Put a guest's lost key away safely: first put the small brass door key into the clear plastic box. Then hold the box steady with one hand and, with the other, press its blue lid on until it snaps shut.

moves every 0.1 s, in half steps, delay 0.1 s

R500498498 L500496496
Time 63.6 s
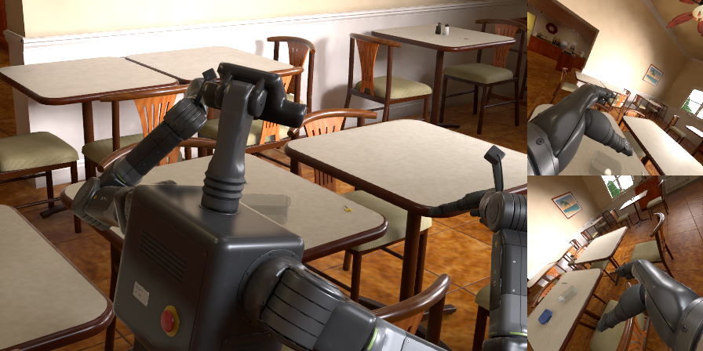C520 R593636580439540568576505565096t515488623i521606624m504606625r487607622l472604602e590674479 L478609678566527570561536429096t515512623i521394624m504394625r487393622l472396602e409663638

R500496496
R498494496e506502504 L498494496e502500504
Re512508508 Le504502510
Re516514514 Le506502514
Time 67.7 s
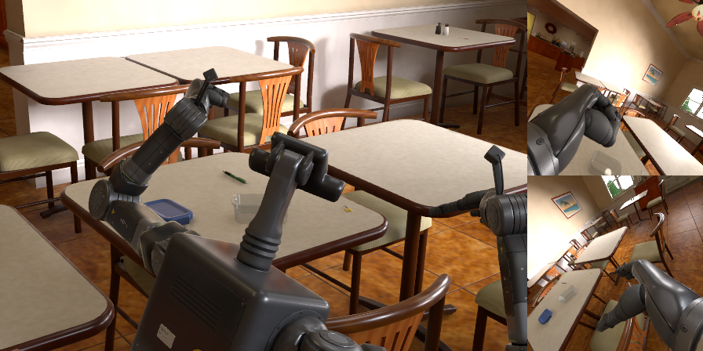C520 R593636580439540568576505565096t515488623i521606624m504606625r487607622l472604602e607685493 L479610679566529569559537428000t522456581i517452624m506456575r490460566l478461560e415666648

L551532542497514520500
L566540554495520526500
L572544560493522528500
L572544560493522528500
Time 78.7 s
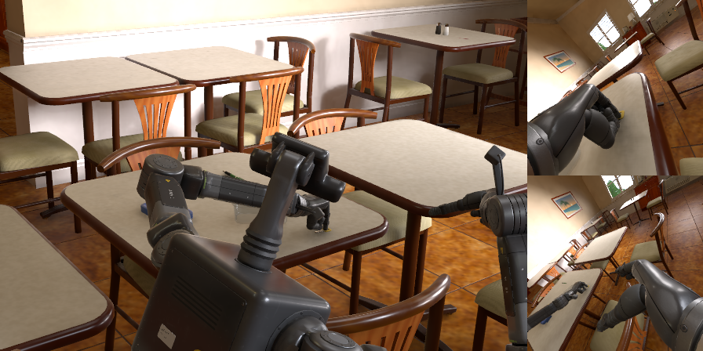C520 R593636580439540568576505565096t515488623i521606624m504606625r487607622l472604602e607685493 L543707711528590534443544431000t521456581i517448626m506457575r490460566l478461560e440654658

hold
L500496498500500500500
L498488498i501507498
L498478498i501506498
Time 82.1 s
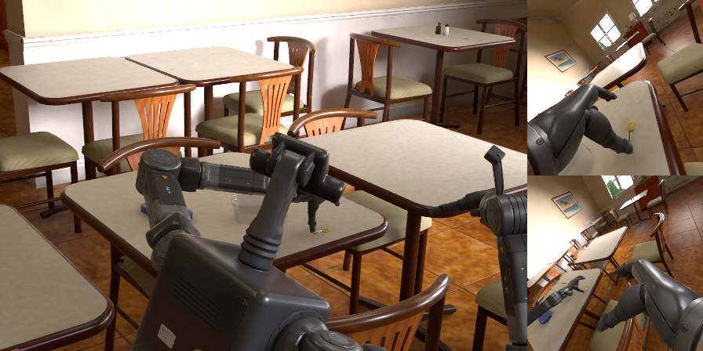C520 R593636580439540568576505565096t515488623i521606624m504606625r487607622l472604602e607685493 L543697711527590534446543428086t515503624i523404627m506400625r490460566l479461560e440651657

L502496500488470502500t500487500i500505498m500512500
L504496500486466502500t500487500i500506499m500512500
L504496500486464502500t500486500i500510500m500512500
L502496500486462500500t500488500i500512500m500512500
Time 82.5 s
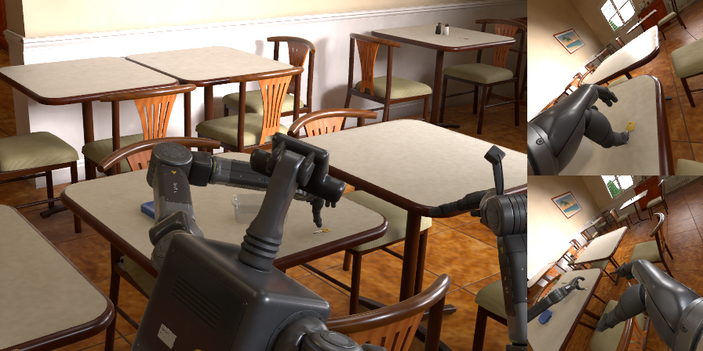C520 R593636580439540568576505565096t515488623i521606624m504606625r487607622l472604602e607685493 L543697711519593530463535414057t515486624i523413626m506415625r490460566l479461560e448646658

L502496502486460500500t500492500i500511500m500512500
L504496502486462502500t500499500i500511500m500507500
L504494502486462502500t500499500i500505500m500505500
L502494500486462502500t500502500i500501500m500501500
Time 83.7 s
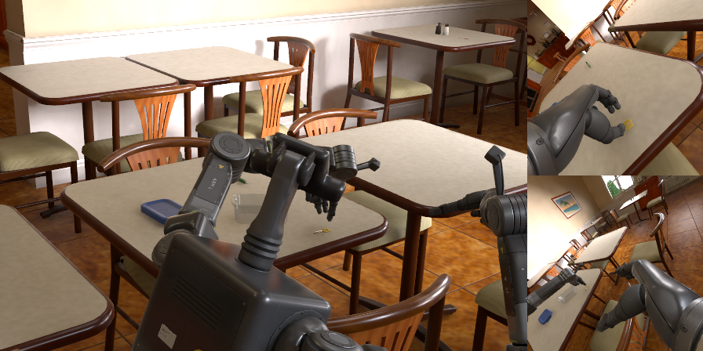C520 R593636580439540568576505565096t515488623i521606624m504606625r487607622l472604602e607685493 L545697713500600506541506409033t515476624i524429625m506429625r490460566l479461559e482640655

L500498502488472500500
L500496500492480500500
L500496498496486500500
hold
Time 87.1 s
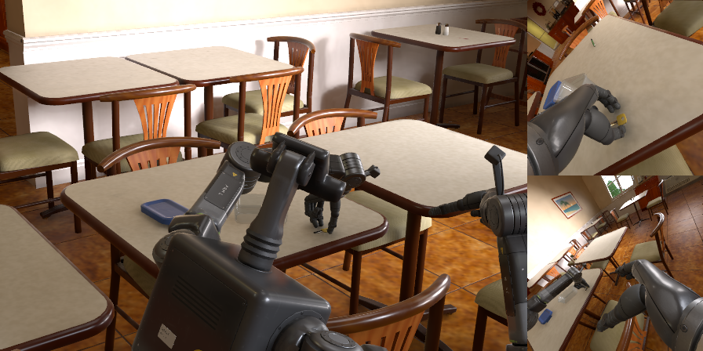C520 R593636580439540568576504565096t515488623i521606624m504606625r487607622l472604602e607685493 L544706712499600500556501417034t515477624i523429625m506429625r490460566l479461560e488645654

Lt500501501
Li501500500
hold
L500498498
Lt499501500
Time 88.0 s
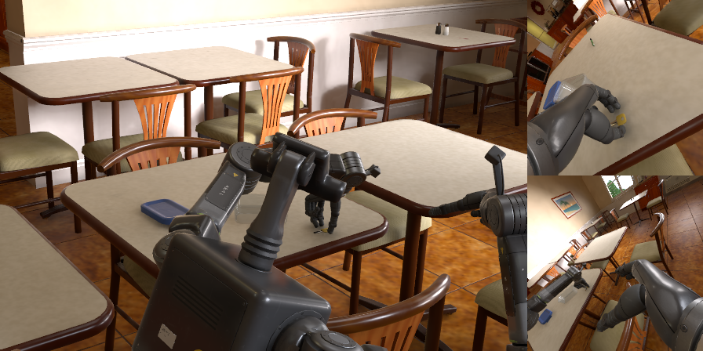C520 R593636580439540568576505565096t515488623i521606624m504606625r487607622l472604602e607685493 L544706712499600499556500417034t515478625i523429626m506429625r490460566l479461560e488645654

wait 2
Li501500500
Lt501501500
Lt501498500i500503500m500501501
Lt501495500i500505500m500504501
Li500506500m500505500
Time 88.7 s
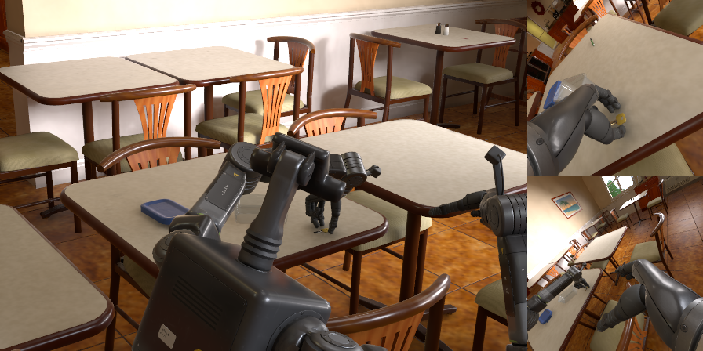C520 R593636580439540568576505565096t515488623i521606624m504606625r487607622l472604602e607685493 L544706712499600499556500417031t515476624i524430626m506430626r490460566l479461560e489645654

L498502498t500495500i500506500m500506500
Lt500495500i500506500m500506500
Li500507500m500505500
Lt500496500i500508500m500506500
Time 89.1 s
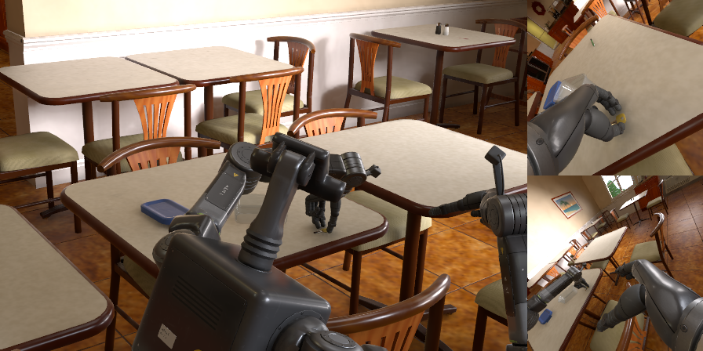C520 R593636580439540568576505565096t515488623i521606624m504606625r487607622l472604602e607685493 L544706712499600500556500417019t515470624i524435626m506437626r490460566l479461560e488645654

Lt500496500i499508499m500506500
Lt500495500i499509499m500506500
Lt500495500i499509499m500506500
Lt499495500i500506500m500506500
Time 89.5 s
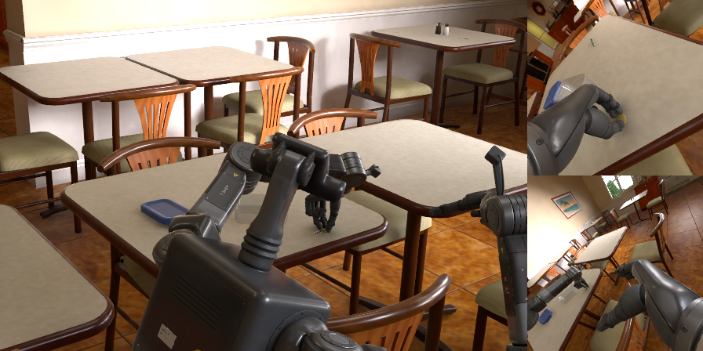C520 R593636580439540568576505565096t515488623i521606624m504606625r487607622l472604602e607685493 L544706712499600499556500417008t516467625i524445626m506443626r490460566l479461560e489645654

Lt500497499i500502499m500502499
Lt500492497i499502498m500504497r500499499l500500499
Lt501486495i499504498m499506496r500500497l500500497
L500502498t501484494i499504498m499508496l501500497
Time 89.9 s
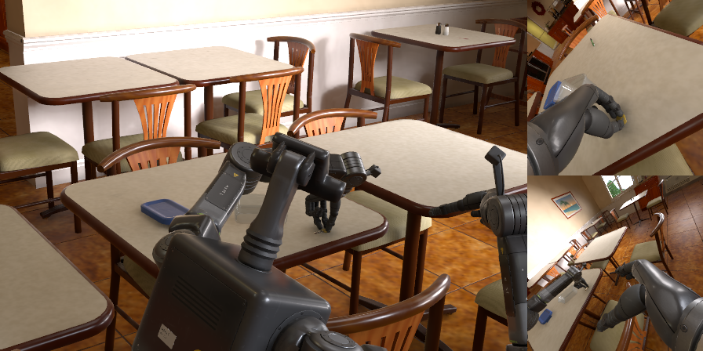C520 R593636580439540568576505565096t515488623i521606624m504606625r487607622l472604602e607685493 L544706712499600499556500417005t515466625i523449624m507442626r490460565l479461559e489645654

Lr500500497
Lt501485495r500500497l501499497
L498502498r500500497
hold
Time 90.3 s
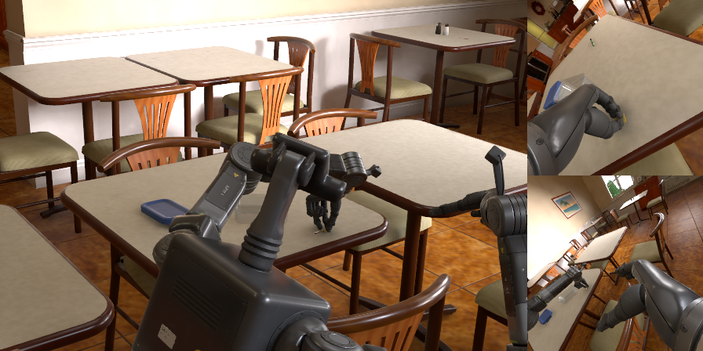C520 R593636580439540568576505565096t515488623i521606624m504606625r487607622l472604602e607685493 L544706712499600499556500417003t516465624i522452623m506442626r490460561l479460555e489645654

Lr500500497l500500498
hold
hold
L498498498r500499498l500499498
L498492498
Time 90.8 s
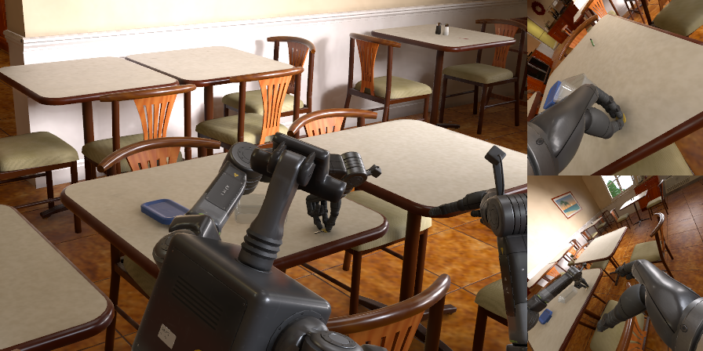C520 R593636580439540568576505565096t515488623i521606624m504606625r487607622l472604602e607685493 L544706712499600499556500417003t516465624i522452623m506442626r490460559l479460553e489645654

L498472498
L498448498500498500500r500499499l500499499
L498418498
L494402500502496500500e512476490
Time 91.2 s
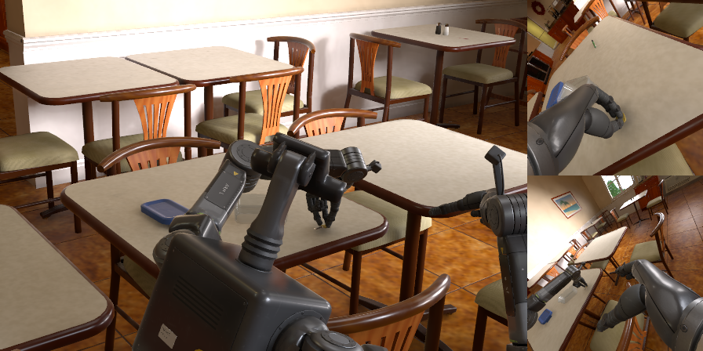C520 R593636580439540568576505565096t515488623i521606624m504606625r487607622l472604602e607685493 L544699712499600499556500417003t516464624i522452623m506441627r490459557l478459551e489642653

L474402507502490502500r499498499e504478490
L448418516504482504500e496480494
L423450524504474506500e480490501
L405480531506470506500
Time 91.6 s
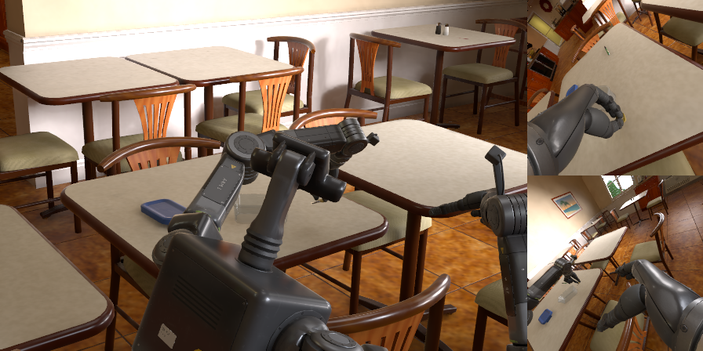C520 R593636580439540568576505565096t515488623i521606624m504606625r487607622l472604602e607685493 L538681714498600501563502422003t516464624i522452623m506441627r490457556l478458551e486637652

L399500535506468506500
L397502535506468506500
L399504533506468508500
L401504531506468506500
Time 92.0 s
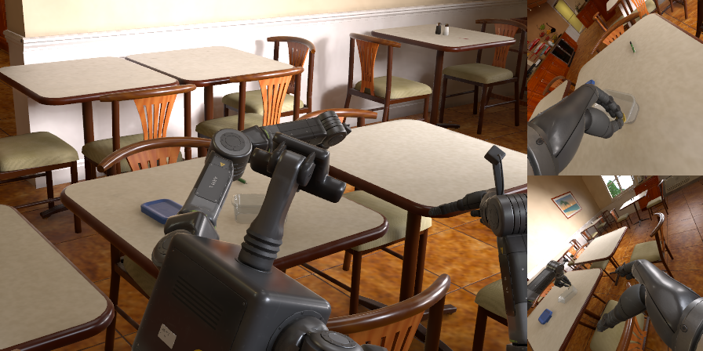C520 R593636580439540568576505565096t515488623i521606624m504606625r487607622l472604602e607685493 L517681722493600504579508439003t516464624i522452623m506440627r490457556l478458551e477638655

L409508529506470506500
L425512524504474506500
L452518513504482504500
L476518505502490502500
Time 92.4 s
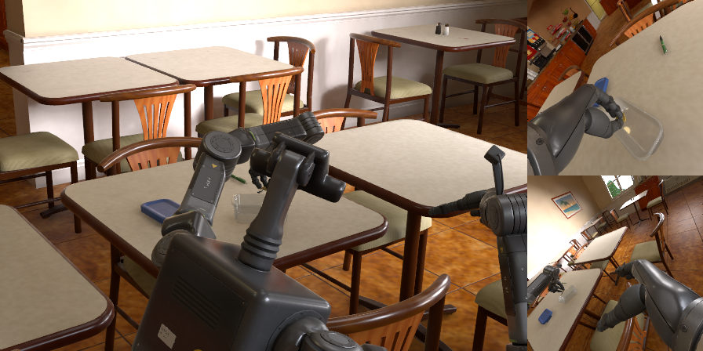C520 R593636580439540568576505565096t515488623i521606624m504606625r487607622l472604602e607685493 L500684729488599505589513456003t516464624i522452623m506440627r490457556l478458551e473641657

L492510498
L498502498500498502500
hold
hold
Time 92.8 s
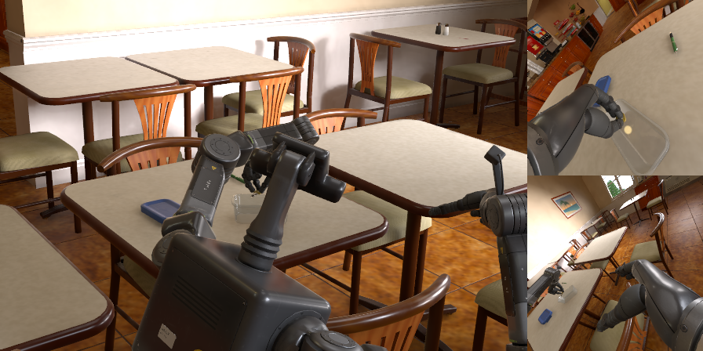C520 R593636580439540568576505565096t515488623i521606624m504606625r487607622l472604602e607685493 L498686729487599506590514459003t516464624i522452623m506440627r490457556l478458551e474642657

hold
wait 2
L500498494
L502498494
hold
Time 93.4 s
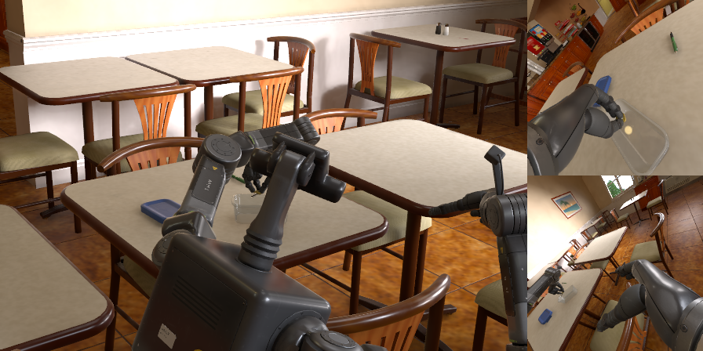C520 R593636580439540568576505565096t515488623i521606624m504606625r487607622l472604602e607685493 L499686729487599505590514459003t516464624i522452623m506440627r490457556l478458551e473642657

hold
L500510498
L500526498502502498500
L500544498
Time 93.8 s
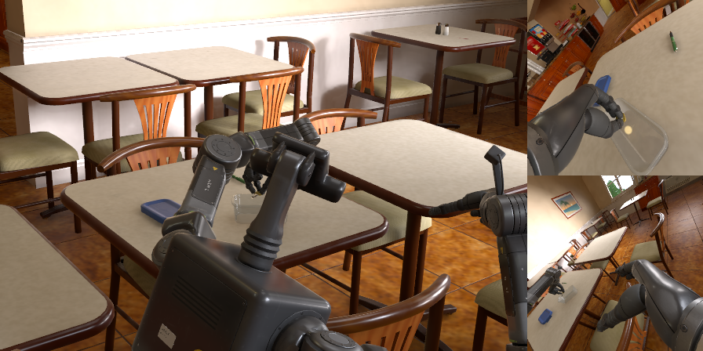C520 R593636580439540568576505565096t515488623i521606624m504606625r487607622l472604602e607685493 L499689729487599506590514459003t516464624i522452623m506440627r490457556l478458551e473643657

L500552498
L500554498
L498548498
L498534496
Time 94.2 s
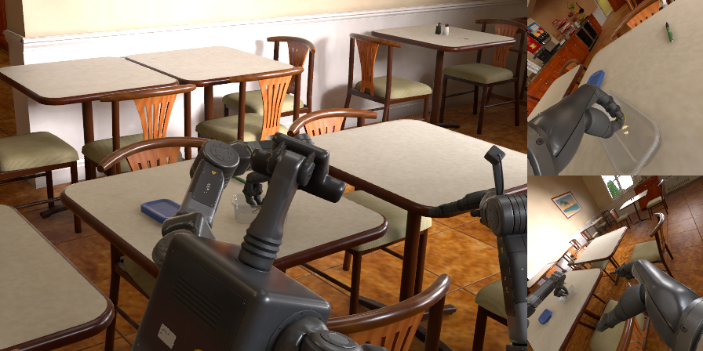C520 R593636580439540568576505565096t515488623i521606624m504606625r487607622l472604602e607685493 L499700729488599506590514458003t516464624i522452623m506440627r490457556l478458551e472647659

L500522496500500500500
L500510496
L500504498
hold
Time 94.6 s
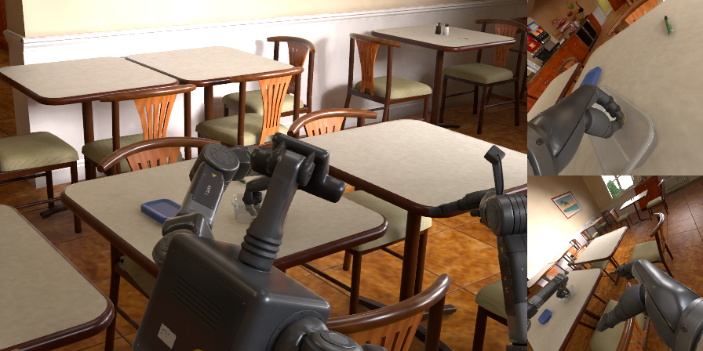C520 R593636580439540568576505565096t515488623i521606624m504606625r487607622l472604602e607685493 L499704729488599506590514458003t516464624i522452623m506440627r490457556l478458551e472648659

hold
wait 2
Le514490496
Le522478491
Le526472489
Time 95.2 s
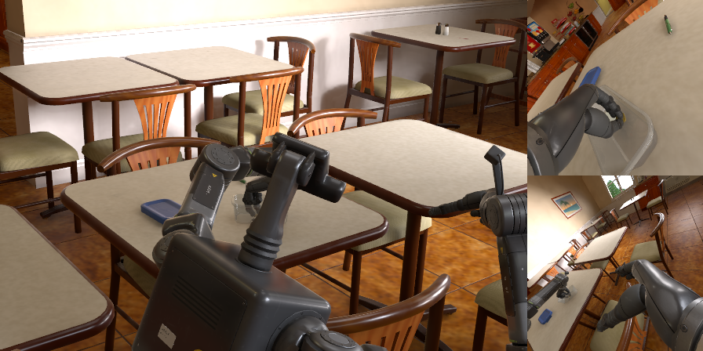C520 R593636580439540568576505565096t515488623i521606624m504606625r487607622l472604602e607685493 L499704729488599506590514458003t516464624i522452623m506440627r490457556l478458551e473646658

Le526476489
Re500500498 Le530480487
Le532480487
L500498496e532484487
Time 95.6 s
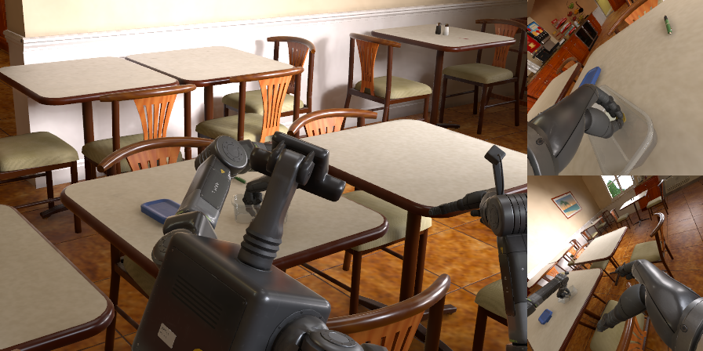C520 R593636580439540568576504565096t515488623i521606624m504606625r487607622l472604602e607685492 L499704729488599506590514458003t516464624i522452623m506440627r490457556l478458551e478641656

Le532484487
Le530488487
hold
hold
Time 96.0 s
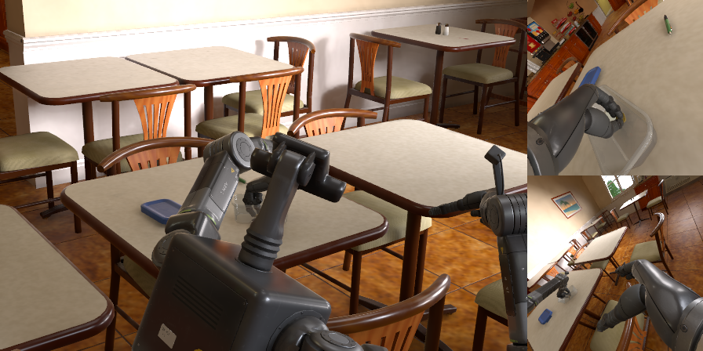C520 R593636580439540568576505565096t515488623i521606624m504606625r487607622l472604602e607685493 L499704729488599506590514458003t516464624i522452623m506440627r490457556l478458551e482637653

L498496498
hold
hold
hold
Lt500490497i500498501m500508496r500500501l500500501
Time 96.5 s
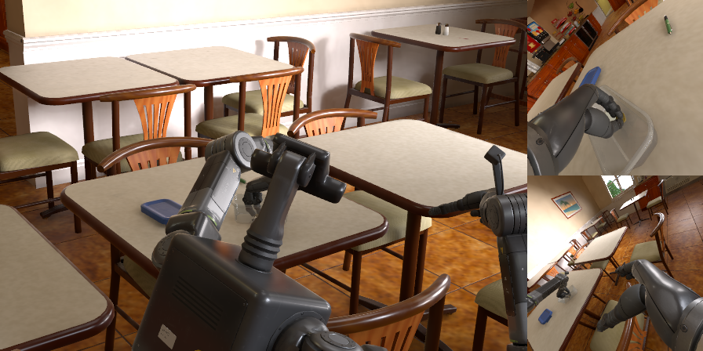C520 R593636580439540568576505565096t515488623i521606624m504606625r487607622l472604602e607685493 L499704729488599506590514458003t516464624i522452623m506440627r490457556l478458551e482637653

Lt500497499i501492502m500503498r500501504l501502505
Lt499503500i501488502m500499498r500503507l501503506
Lt499505501i501489502m500498499r500502505l501502506
Lt499505500
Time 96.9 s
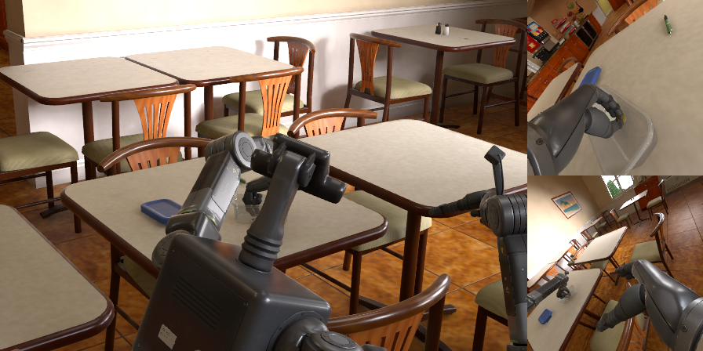C520 R593636580439540568576505565096t515488623i521606624m504606625r487607622l472604602e607685493 L499704729488599506590514458009t515465624i523442625m506440625r490459561l479461556e482637653

Lt500503500r500500502l500500503
Lt500501500r500500502
Lr500500502
Lr500500502
hold
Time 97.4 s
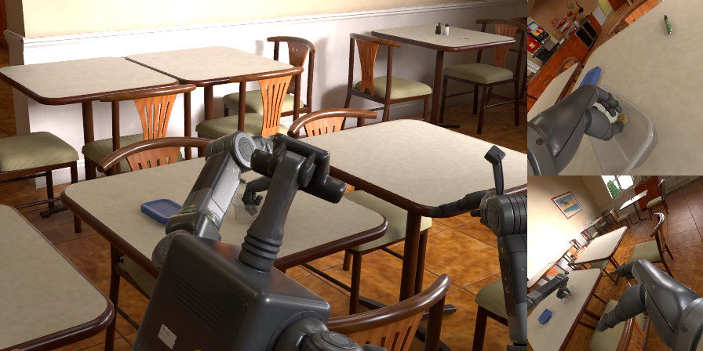C520 R593636580439540568576505565096t515488623i521606624m504606625r487607622l472604602e607685493 L499704729488599506590514458016t515469624i524438626m506438626r490460565l478461560e482637653

L498484498
L498468498500502500500e490498500
L500438496502504500500e476490501
L500414496504506498500e468484501
L496404494506512494500e450474498
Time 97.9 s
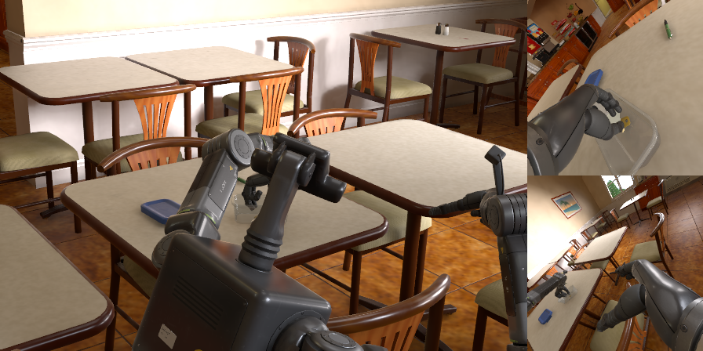C520 R593636580439540568576505565096t515488623i521606624m504606625r487607622l472604602e607685493 L499696729488599507589514457016t515469624i524438626m506438626r490460566l478461560e477634653

L494412494510522492500e432468494
L490438494512528488500
L490464494514532488500
L490484494514534486500
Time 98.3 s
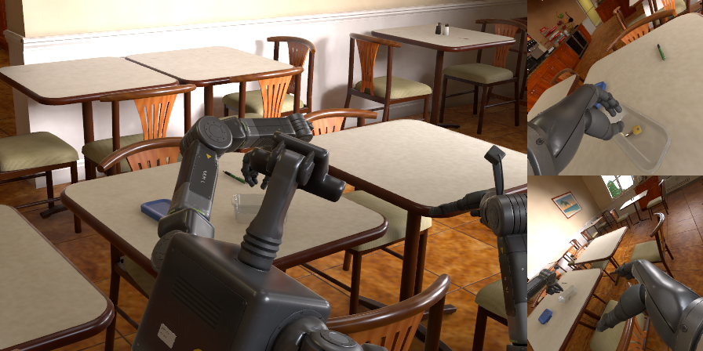C520 R593636580439540568576505565096t515488623i521606624m504606625r487607622l472604602e607685492 L498681729497599515582511444016t515469624i524438626m506438626r490460566l478461560e461628652

L490494494514534486500
L488498494512534486500
L490500494512534484500
L490500494510534484500
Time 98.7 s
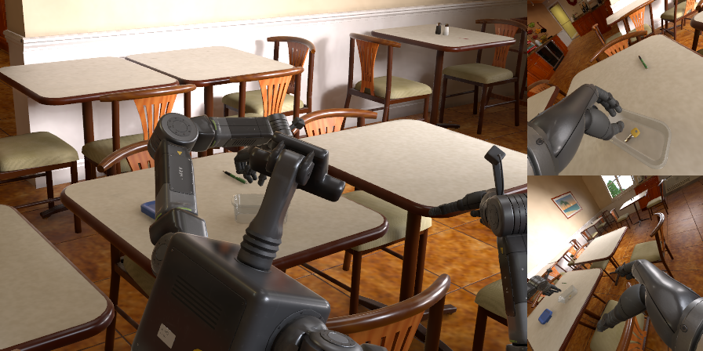C520 R593636580439540568576505565096t515488623i521606624m504606625r487607622l472604602e607685492 L496680729511597523567510426016t515469624i524438626m506438626r490460566l478461560e442630650

L488500494509532482500
L488500494509532482500
L488500496507534482500
L488500496505534482500
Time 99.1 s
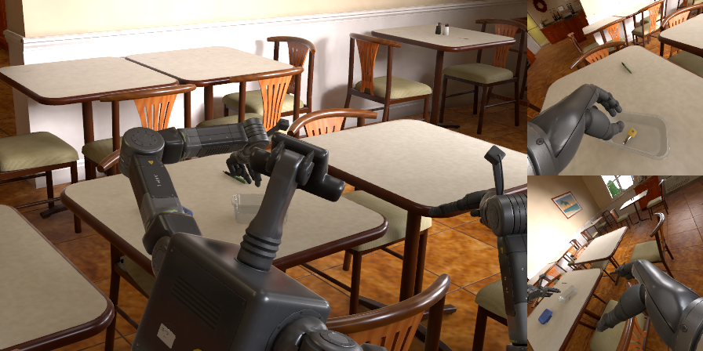C520 R593636580439540568576505565096t515488623i521606624m504606625r487607622l472604602e607685492 L495680728529593524549507413016t515469624i524438626m506438626r490460566l478461560e426642649

L488500496505532482500
L488500496505532482500
L490500498505534482500
L494502498505534480500
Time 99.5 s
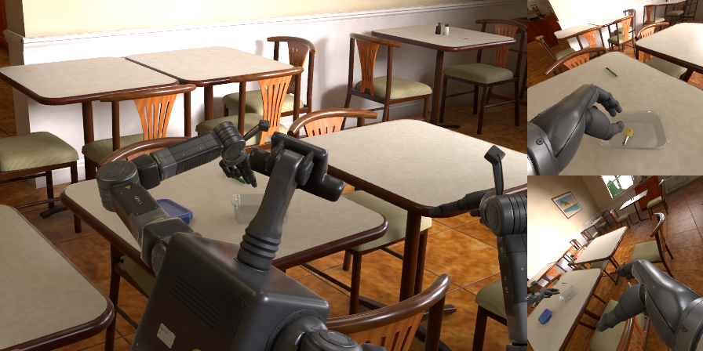C520 R593636580439540568576505565096t515488623i521606624m504606625r487607622l472604602e607685492 L493680728546587518528505404016t515469624i524438626m506438626r490460566l478461560e418669649

L492504496505532482500e526630499
L490504496504530484500
L490500496504526484500
L492498498504520488500
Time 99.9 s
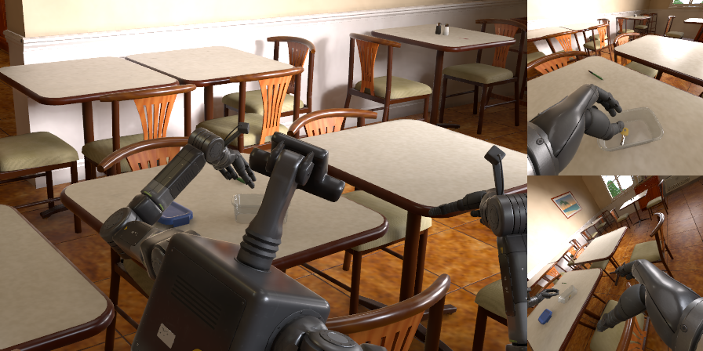C520 R593636580439540568576505565096t515488623i521606624m504606625r487607622l472604602e607685492 L493681728560580508506506400016t515469624i524438626m506438626r490460566l478461560e422690649

L494500498502512492500
L498498498500506496500
hold
hold
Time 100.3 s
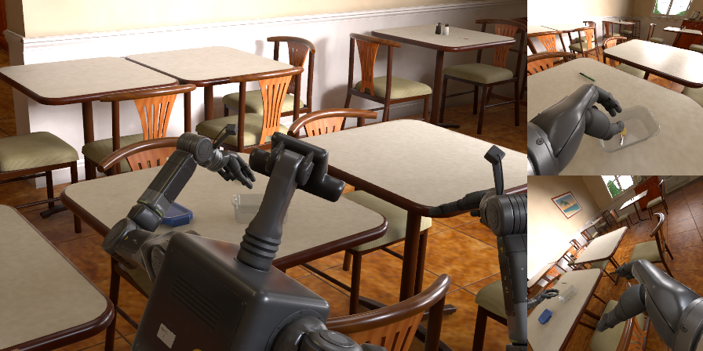C520 R593636580439540568576505565096t515488623i521606624m504606625r487607622l472604602e607685492 L492681727564576504498507400016t515469624i524438626m506438626r490460566l478461560e422692648

hold
Li500498500
Lt500512502i501483501m500491501r500500503
Lt499535500i501459496m500473500r499497520l501502509
Lt499553491i500445487m499452494r496464546l498486537
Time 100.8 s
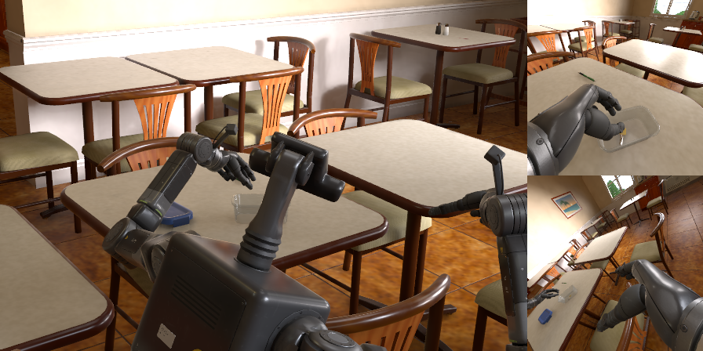C520 R593636580439540568576505565096t515488623i521606624m504606625r487607622l472604602e607685492 L492681727564576504499507400044t514482626i525419626m506427627r490460572l479462562e422692648

Lt499553482i498454483m498444483r496425540l493446543
Lt499533484i496475487r499417515l489416514
Lt500516488i497488491l491433491
Lt501507494m499493495r502479491l498469482
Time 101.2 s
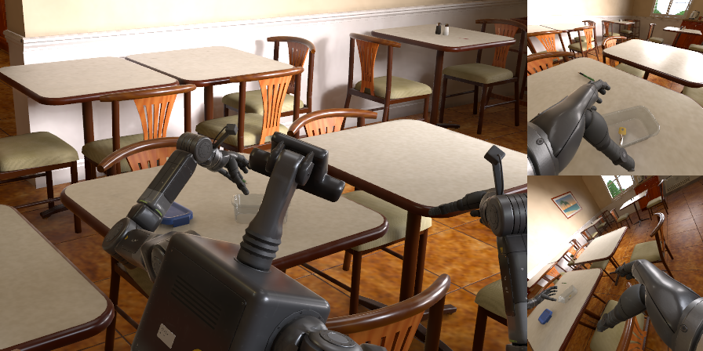C520 R593636580439540568576505565096t515488623i521606624m504606625r487607622l472604602e607685492 L492681727564576504499506400096t513533610i521373609m505373610r487377609l469386595e422692648

Lt502503497r500493496l501492491
Lt501501498l502496495e494492500
Ll500494493e482478497
Lt500500499r500499499l499495494e474466495
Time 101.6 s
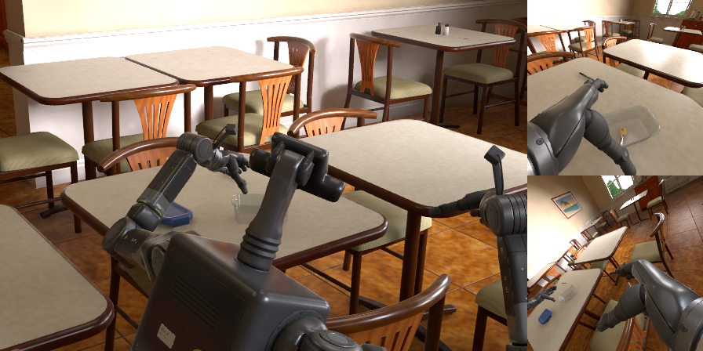C520 R593636580439540568576505565096t515488623i521606624m504606625r487607622l472604602e607685493 L492681728564576504499506400096t515536606i521371607m504370608r487370605l470378587e421690648

Le474460495
Le476464493
Le482470495
Le484472494
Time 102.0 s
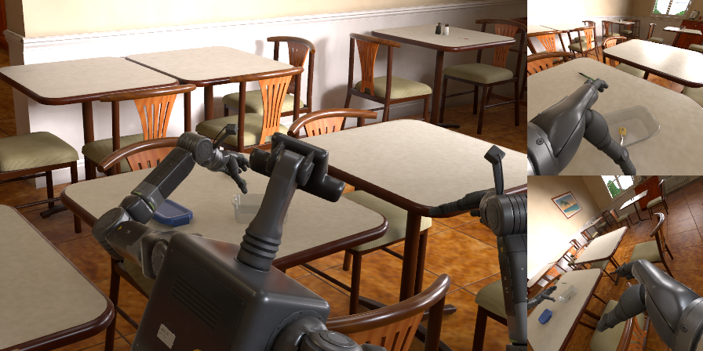C520 R593636580439540568576505565096t515488623i521606624m504606625r487607622l472604602e607685492 L492681727564576504499506400096t515536606i521371607m504370608r487369604l469375583e416683647

Le486470496
Le488472496
Le490476496
hold
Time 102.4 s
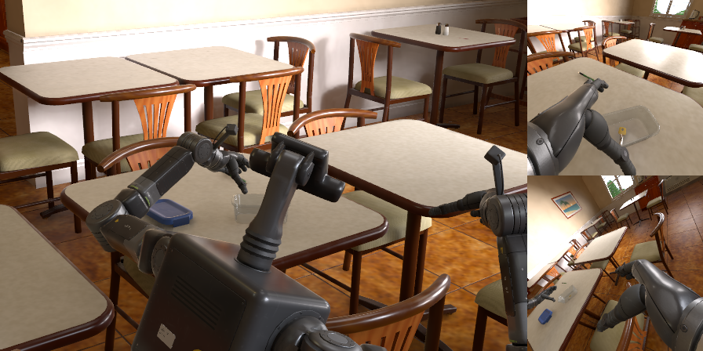C520 R593636580439540568576505565096t515488623i521606624m504606625r487607622l472604602e607685492 L492681727564576504499506400096t515536606i521371607m504370608r487369604l469375583e413679646

Le492478498
hold
Le492480498
hold
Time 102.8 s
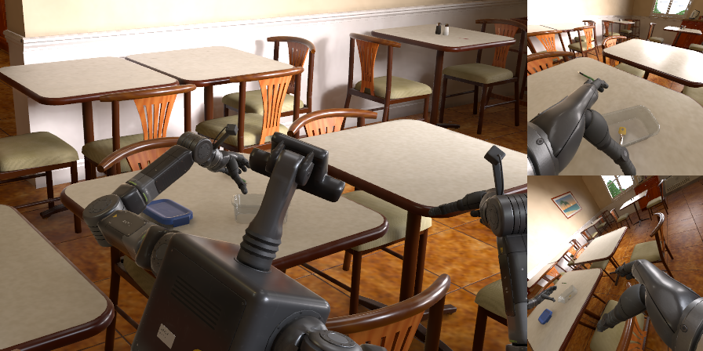C520 R593636580439540568576505565096t515488623i521606624m504606625r487607622l472604602e607685492 L492681728565576504499507400096t515536606i521371607m504370608r487369604l469375583e412675645

hold
hold
hold
L500508498t500499501i500501501m500501501r500501501l500501502
L502522498t500494507i500506506m500507506r500507506l502506507
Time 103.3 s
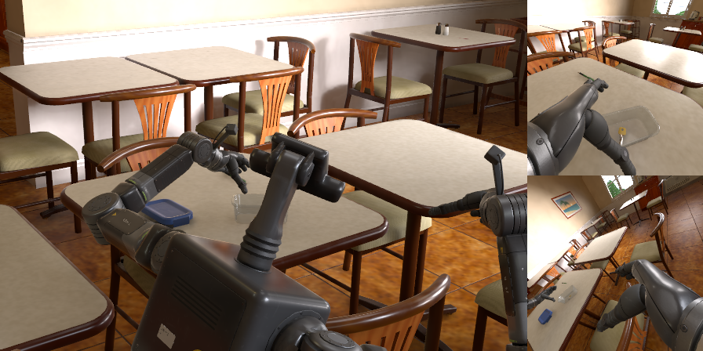C520 R593636580439540568576505565096t515488623i521606624m504606625r487607622l472604602e607685493 L492681727564576504499507400096t515536606i521371607m504370608r487369604l469375583e411675645

L504540500t500488510i500511510m500512510r500512510l502510511
L504550500502498500500i500511509m500512509r500512509l502511511e492500494
L502552500t500492505i500509506m500511507r500511508l501505505
L500546498t500495503i500507504m500506503r500505503l500504503
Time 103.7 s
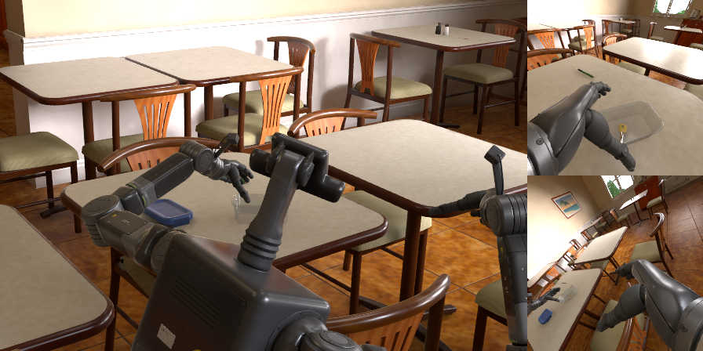C520 R593636580439540568576505565096t515488623i521606624m504606625r487607622l472604602e607685492 L493690728564576505499507400096t515525615i521382617m504382618r487381614l472386595e410676643

L498540498t500496502m500503502r500503502
L500532498t500498502i500499500m500499500r500501501
L500522496t500504498i500502501m500502501
L500510496i500501501m500501501
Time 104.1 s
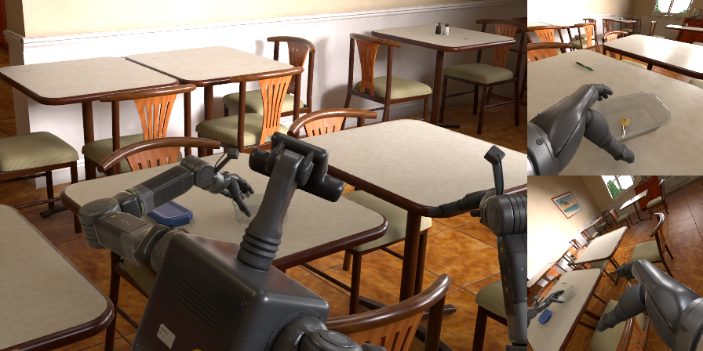C520 R593636580439540568576505565096t515488623i521606624m504606625r487607622l472604602e607685492 L493699728564576505500507400096t515520619i521385619m504386621r488386617l472392599e409677643

Lt500498501
L498498498t500495502i500501501
Lt500499500
Lt500499500
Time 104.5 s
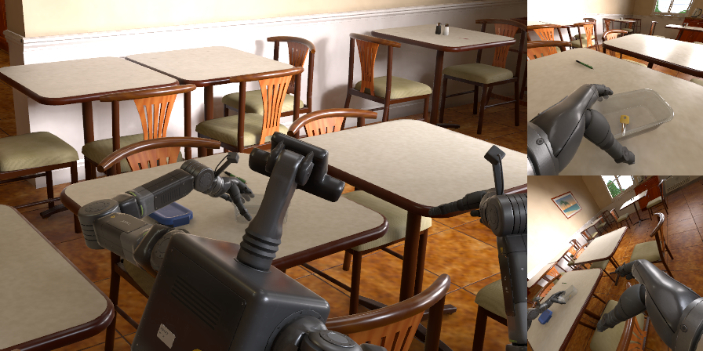C520 R593636580439540568576505565096t515488623i521606624m504606625r487607622l472604602e607685492 L493700728564576505500507400096t515520619i521387621m504387622r488386618l472392600e409677642

L500496498l500498499
Lt500496502i500507503m500506503r500506503l500508505
Lt500491505i500512505m500512504r500512504l500512507
Lt500489505i500512504m500512503r500512503
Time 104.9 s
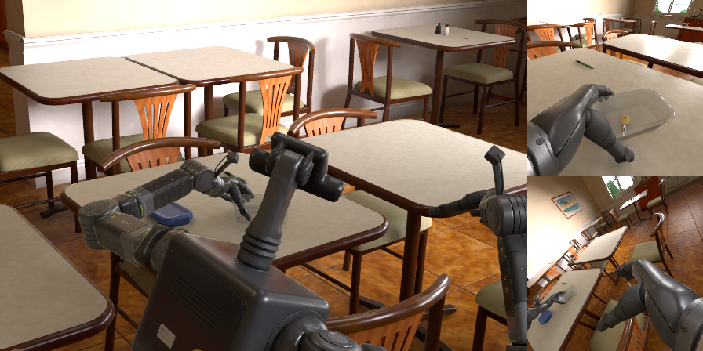C520 R593636580439540568576505565096t515488623i521606624m504606625r487607622l472604602e607685492 L493700728564576505500507400096t515517620i521394623m504393624r488392620l472398604e409677642

Lt500492503i500498499m500511501r500510501l500508504
Lt500502499m500511500r500510500l500509503
Lt500504498m500512500r500513500l500511503
Li500499500m500512500r500513500
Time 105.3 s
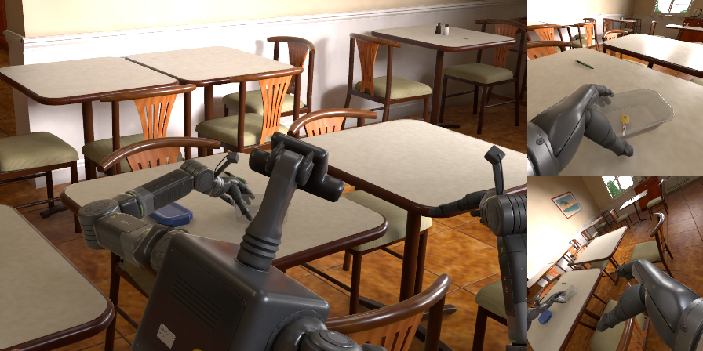C520 R593636580439540568576505565096t515488623i521606624m504606625r487607622l472604602e607685492 L493700728564576505500507400096t515516621i521392623m504408625r488407621l472411609e409677642

Lt500498501m500499500r500497500l500498499
Lt500489504i500503501m500498500r500492500l500489497
Lt500482505i500507502m500499500r500493500
Lt500482504i500508503m500505500
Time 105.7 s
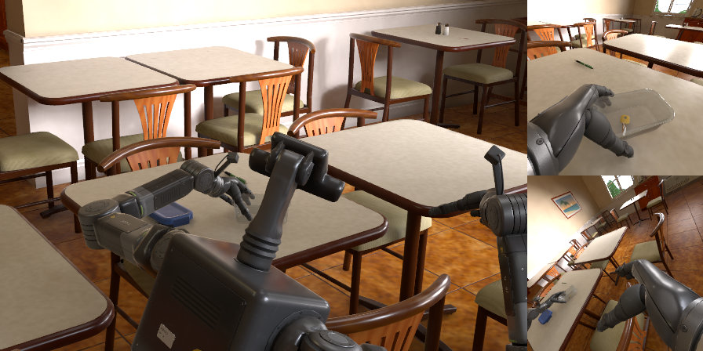C520 R593636580439540568576505565096t515488623i521606624m504606625r487607622l472604602e607685492 L493700728564576505500507400095t515510623i521393623m504407625r488404621l472404607e409677642

Lt500488502i500508502m500507499r500501500
Lt500487503i499514505m500513499r500503500l500504502
hold
Lr500503500
